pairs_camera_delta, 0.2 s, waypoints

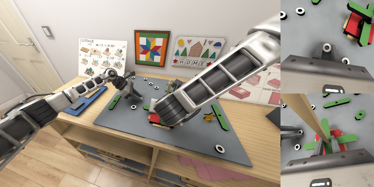R 109 62 426, 19 12 98, 96 17 -21, 25. L -3 25 555, 71 55 44, -1 63 -77, 27. Base. Head 1 39. Camera 400, 0 -77 -63

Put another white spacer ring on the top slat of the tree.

R: position x=+0 y=+1 z=-2 rotation rx=-0.1 ry=+0.2 rz=-0.4 grip=+14 | L: position x=+17 y=-35 z=-53 grip=-26 | base forward=+0 left=+0 turn_left=+0.0 | head pan=+1.0 tilt=+0.0
